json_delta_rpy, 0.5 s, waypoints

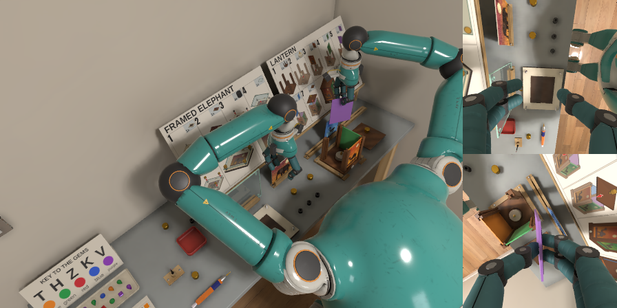R 436 -314 239, 4 -2 -100, 92 -40 5, 0, tips 0 -7 144, 12 8 146, -12 8 146. L 342 49 236, 1 -1 -100, -100 -10 -1, 45, tips 0 31 145, 12 -31 146, -12 -31 147. Base. Camera -117 454 975, 60 -32 -73, -58 -81 -12

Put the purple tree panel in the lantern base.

{"right": {"position": {"x": -14.2, "y": 44.4, "z": -4.7}, "rotation": {"roll": 0.0, "pitch": -0.3, "yaw": 29.0}, "thumb": {"thumb_x": 0.0, "thumb_y": 29.0, "thumb_z": -19.7}, "index": {"index_x": 0.0, "index_y": -24.1, "index_z": -13.5}, "middle": {"middle_x": 0.0, "middle_y": -24.1, "middle_z": -13.5}}, "left": {"position": {"x": -0.1, "y": 0.0, "z": 0.0}, "thumb": {"thumb_x": 0.0, "thumb_y": 0.1, "thumb_z": 0.0}, "index": {"index_x": 0.0, "index_y": -0.3, "index_z": 0.0}, "middle": {"middle_x": 0.0, "middle_y": -0.5, "middle_z": -0.2}}, "base": {"forward": -0.1, "left": 0.0, "turn_left": 0.0}}
